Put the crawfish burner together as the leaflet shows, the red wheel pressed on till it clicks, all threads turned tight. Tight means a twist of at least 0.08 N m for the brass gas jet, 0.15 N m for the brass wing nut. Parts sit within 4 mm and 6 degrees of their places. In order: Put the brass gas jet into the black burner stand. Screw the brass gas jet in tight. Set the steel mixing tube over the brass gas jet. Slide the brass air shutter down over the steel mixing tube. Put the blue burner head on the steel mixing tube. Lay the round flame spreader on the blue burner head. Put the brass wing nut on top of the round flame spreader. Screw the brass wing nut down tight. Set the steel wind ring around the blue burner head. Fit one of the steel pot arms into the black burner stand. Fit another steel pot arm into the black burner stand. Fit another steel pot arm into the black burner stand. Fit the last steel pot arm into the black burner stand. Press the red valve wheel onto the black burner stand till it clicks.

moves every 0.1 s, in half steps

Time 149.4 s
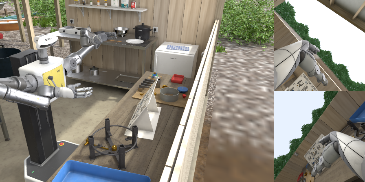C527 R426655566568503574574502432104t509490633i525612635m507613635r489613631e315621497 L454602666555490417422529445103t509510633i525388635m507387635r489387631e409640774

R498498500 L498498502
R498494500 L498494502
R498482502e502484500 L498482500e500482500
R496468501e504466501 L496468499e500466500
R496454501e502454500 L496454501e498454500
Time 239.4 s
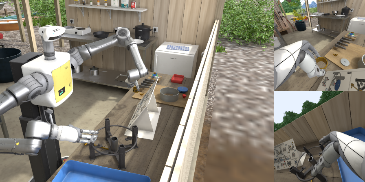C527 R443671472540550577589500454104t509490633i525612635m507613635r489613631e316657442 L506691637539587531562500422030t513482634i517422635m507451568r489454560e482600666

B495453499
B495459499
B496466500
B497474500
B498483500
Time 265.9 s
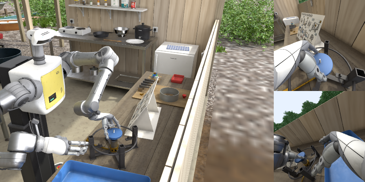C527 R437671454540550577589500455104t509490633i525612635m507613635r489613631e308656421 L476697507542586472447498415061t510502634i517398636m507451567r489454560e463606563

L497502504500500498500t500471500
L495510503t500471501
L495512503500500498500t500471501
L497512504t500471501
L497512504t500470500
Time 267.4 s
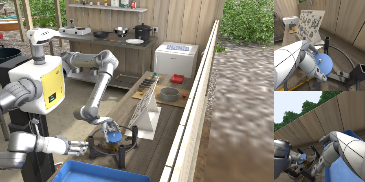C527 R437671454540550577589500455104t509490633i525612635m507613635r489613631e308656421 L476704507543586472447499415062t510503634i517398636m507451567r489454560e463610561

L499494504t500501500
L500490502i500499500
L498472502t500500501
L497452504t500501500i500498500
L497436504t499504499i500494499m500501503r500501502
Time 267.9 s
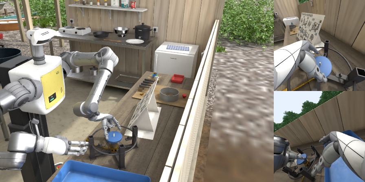C527 R437671454540550577589500455104t509490633i525612635m507613635r489613631e308656421 L476697507543586472447499415065t510505634i517395636m507451568r489454560e463606562

L497432504t499505499i500493499m500502507r500501506
L500452502m500502508r500501506
L500480502i500498499m500501508r500501506
Lt500501500m500500506r500501505
Lr500502505
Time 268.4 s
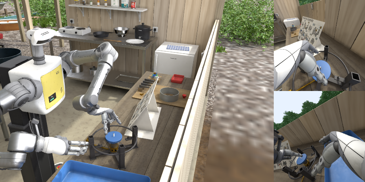C527 R437671454540550577589500455104t509490633i525612635m507613635r489613631e308656421 L476689507543586472447499415070t509510633i517393636m507453579r489456569e463600565

Lr500501503
hold
L497498504
hold
Lm500500501
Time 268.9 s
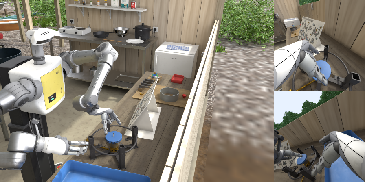C527 R437671454540550577589500455104t509490633i525612635m507613635r489613631e308656421 L476689507543586472447499415070t509510633i517393636m507453580r489457571e463600565

hold
hold
hold
hold
L499478520500490500500t500497500i499498499
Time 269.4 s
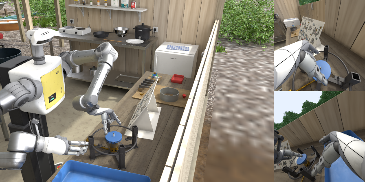C527 R437671454540550577589500455104t509490633i525612635m507613635r489613631e308656421 L476689507543586472447499415070t509510633i517393636m507453580r489457571e463600565

L499458540502476502500t501494501i499501500
L498456571501458506500t501491501i499504500
L500466593503444509500t502490500i500506499e510476536
L502478606503436509500t502489500e506468537
L502484608503432509500t501491499e505466541
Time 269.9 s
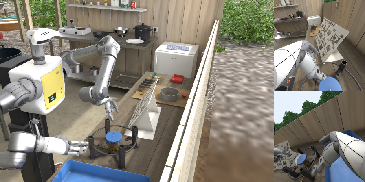C527 R437671454540550577589500455104t509490633i525612635m507613635r489613631e308656421 L476680529546589494489498401051t511496634i516402636m507453580r489457571e465593574

L504490610502432511500t500497500e519482556
L508492611500432510500t500498499i500503500e532498574
L511492613498430512500i500505499e538510590
L515492614498430512500t500492500i500506501m500500499
L517492612496430510500t500499500i500501500m499500500
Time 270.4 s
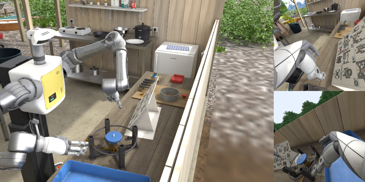C527 R437671454540550577589500455104t509490633i525612635m507613635r489613631e308656421 L479678559533593518549499413043t512490633i516407636m507453580r489457571e472591595

L522492611496430510500i500500499
L524492612494430509500
L528492612493430507500
L532492611493430505500m501500500e493510623
L534492609493430505500e484510617
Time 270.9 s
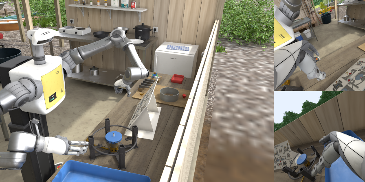C527 R437671454540550577589500454104t509490633i525612635m507613635r489613631e308657422 L487676588512596526592499461045t512491633i516406634m507453580r489457571e475594629

L537492608491430503500
L540492608491430503500
L542492609492432501500
L544492609490432498500
L547492605490432496500
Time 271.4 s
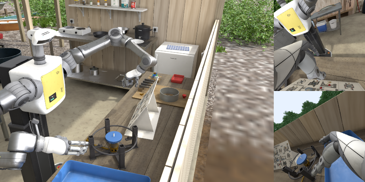C527 R437671454540550577589500454104t509490633i525612635m507613635r489613631e308657422 L498674616495598519597500524045t512491633i516406634m507453580r489457571e468599659

L550490602490432496500
L554492602492432497500
L556492601493432495500
L559492597495432493500
L559492595495434491500
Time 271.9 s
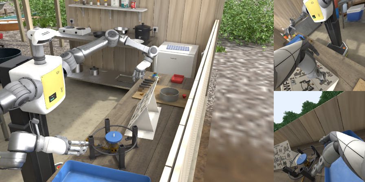C527 R437671454540550577589500454104t509490633i525612635m507613635r489613631e308657422 L513672642490599507564501577045t512491633i516406634m507453580r489457571e459606676

L561492594496434489500
L564494590498434489500
L565502586498436489500
L561512581500440490500e501524508
L555532572500446490500
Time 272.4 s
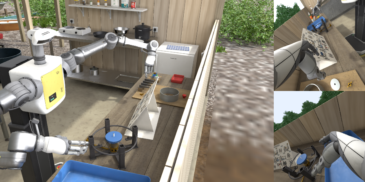C527 R437671454540550577589500454104t509490633i525612635m507613635r489613631e308657422 L531673665495600500510501600045t512491633i516406634m507453580r489457571e456612682

L549550559502454490500
L535566543501466492500
L524576528501476494500
L514582515503486496500
L507582505502494498500
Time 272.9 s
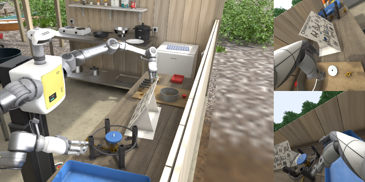C527 R437671454540550577589500455104t509490633i525612635m507613635r489613631e308657422 L538692675499600500485500599045t512491633i516406634m507453580r489457571e457623684

L502580498
L501578496500500498500
L498576498
L496574497
L496566497
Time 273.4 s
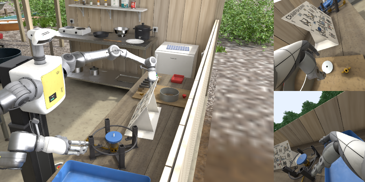C527 R437671454540550577589500455104t509490633i525612635m507613635r489613631e308657422 L539711674499600500484500599045t512491633i516406634m507453580r489457571e459636682

L498554498
L498534500
L498518500e508510491
Le503500492
hold
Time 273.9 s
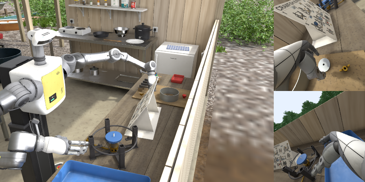C527 R437671454540550577589500455104t509490633i525612635m507613635r489613631e308657421 L539719674500600500484500599045t512491633i516406634m507453580r489457571e461641680

hold
hold
hold
hold
L496498497
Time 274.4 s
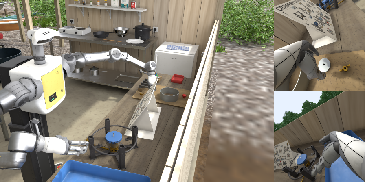C527 R437671454540550577589500455104t509490633i525612635m507613635r489613631e308657422 L539720674500600500484500599045t512491633i516406634m507453580r489457571e461641680

L497498495
hold
hold
hold
L498514500t501497497i500504497
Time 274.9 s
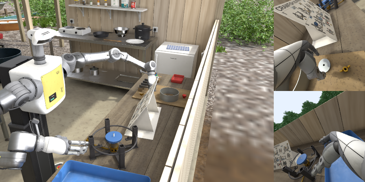C527 R437671454540550577589500455104t509490633i525612635m507613635r489613631e308657422 L539720674500600500484500599045t512491633i516407634m507453580r489457571e461641680

L498530500502500498500t500496500i500505500
L498536498504500501500t501488499i501513499m500500497r500500498
L498530498504500501500t500499498i500500498m499500500r500500501
L496520499t500493498i500506498m500500499r500500499
L496510499t500493498i501506499m500500498r500499498
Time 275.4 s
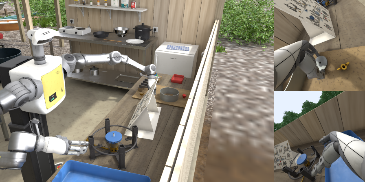C527 R437671454540550577589500455104t509490633i525612635m507613635r489613631e308657422 L539728674500600502484498599034t513484630i516415631m507453579r489457570e462646679

Lt500495500i501505500m500500496r500500497
Lt500494499i501506499r500500497
Lt499494498i500507498m500500497r500500497
Lt500492498m500500497r500500497
Lt500491499i500508499m500500497r500500497
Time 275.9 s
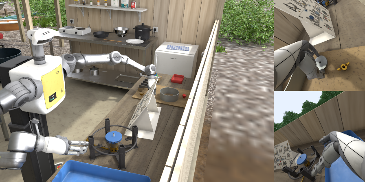C527 R437671454540550577589500455104t509490633i525612635m507613635r489613631e308657421 L539728673500600502484498599032t513483630i517416631m507453574r489456565e462646678

L498502502t500490499i501509499m500500497r500499497
L498504502t500489499i501510499m500500497
L498506500t500489498m500500497r500499498
L496508499t500489498i501511498m500499497r500499498
L496510501t500489498
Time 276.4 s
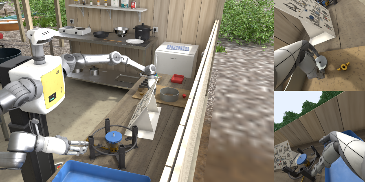C527 R436671454540550577589500455104t509490633i525612635m507613635r489613631e308657421 L539728673500600502484498599032t513483630i517416631m507453569r489455562e462647678

Lt500489498r500499498
Lt500489498i501510499m500499499
Lt500489498
L496500501t500489498
L496488501t500489498i501510498
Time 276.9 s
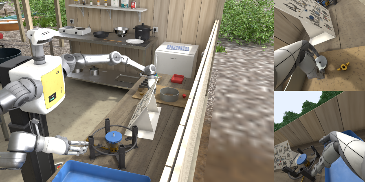C527 R437671454540550577589500455104t509490633i525612635m507613635r489613631e308657421 L539728673500600502484498599033t514483629i517416631m507451568r489454560e462647678

L498464502t500489498
L498436502t500490498
L496410499t500491498
L496390499t500491498
L496384499t500491498
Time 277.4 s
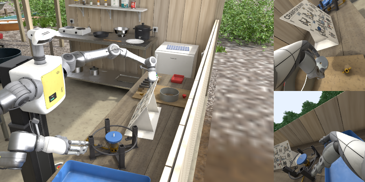C527 R437671454540550577589500455104t509490633i525612635m507613635r489613631e308657422 L539711674500600502484498599029t514480629i517419630m507451568r489454560e459633682

L496384497t500491498
L495386495t500491498e491440503
L491388490500502502500t500491498e488438498
L480394476500504502500t500491498
L466402460500506500500t500491498
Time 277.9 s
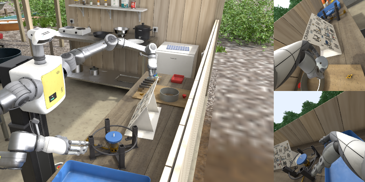C527 R437671454540550577589500455104t509490633i525612635m507613635r489613631e308657422 L536679670500600503486497599029t514480629i517419630m507451568r489454560e454616685

L449424441502508500500t500491498
L439448427502510502500t500491498
L433476416500512502500t500491498
L432494411500512502500t500490498
L432506411500512502500t500490498
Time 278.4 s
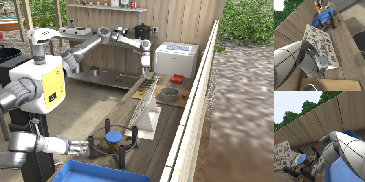C527 R437671454540550577589500455104t509490633i525612635m507613635r489613631e308657421 L520671650500600505496495600029t514480629i517419630m507451568r489454560e442605691

L432510409500512502500t500490498e481486507
L433510407500514502500t500491498e490484500
L435510404500514502500t500490498
L439510403500512502500t500490498
L443512403500512502500t500490498
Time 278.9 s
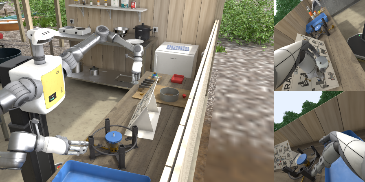C527 R437671454540550577589500455104t509490633i525612635m507613635r489613631e308657421 L503674626500600507507493600029t514480629i517419630m507451568r489454560e439601692

L446512402500512500500t500491498
L448512400500514500500t500490498
L450510398500514500500t500490498
L455510397500512502500t500490498e546484455
L457510395500512502500t500490498e552482446
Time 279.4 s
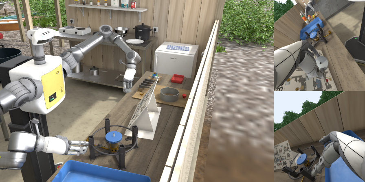C527 R437671454540550577589500455104t509490633i525612635m507613635r489613631e308657421 L491677602500600508518492598029t514480629i517419630m507451568r489454560e447599684

L459512394500512500500t500490498e557486439
L463512394500512500500t500490498e560488431
L467510395500514500500t500490498
L469510393500514500500t500490498
L474512392500512500500t500490498
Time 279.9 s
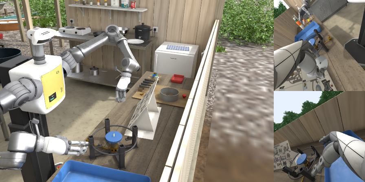C527 R437671454540550577589500454104t509490633i525612635m507613635r489613631e308657422 L481681571501599510530490595029t514480629i517419630m507451568r489454560e462595665

L478512393500512500500t501490497
L480510393500512500500t501490497
L482510391500512500500t501491498i501508498
L484510392500512500500t500491498
L488510390498512498500t500491498
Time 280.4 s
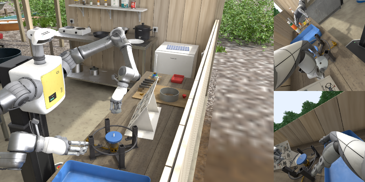C527 R437671454540550577589500454104t509490633i525612635m507613635r489613631e308657422 L477684542502599512541488590029t514481629i517419630m507451568r489454560e474595637

L492510389498512498500t500490498i500507498
L496512392500512500500t501490497
L495514396500512500500
L496518404500510498500
L497522412498508498500
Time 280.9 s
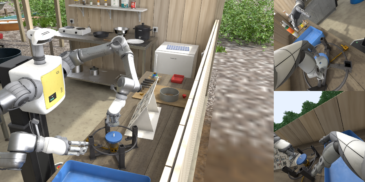C527 R437671454540550577589500454104t509490633i525612635m507613635r489613631e308656422 L475688515503599513550487585029t514481628i517418629m507451568r489454560e479601609

L497524433498506498500t501490498i501509498
L497526457498504498500
L499520480498502500500
L499514494t501489497i501509497
Lt501489497
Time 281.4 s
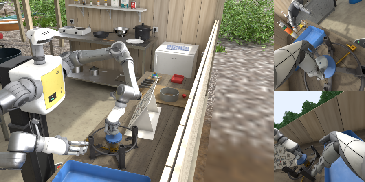C527 R437671454540550577589500455104t509490633i525612635m507613635r489613631e308656421 L475694506504599513553487584029t514481627i517418629m507451568r489454560e479607598

hold
Lt501489497
Lt501490497i501509497
Lt501489497
hold
